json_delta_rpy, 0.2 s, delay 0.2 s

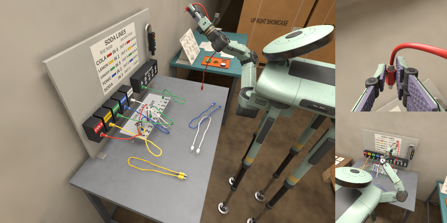R 662 -50 685, 81 -14 57, 19 -86 -48, 16. Base. Camera 170 938 915, 41 -62 -66, -84 -55 -1

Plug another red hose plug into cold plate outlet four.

{"arm": {"grip": 0.00}}
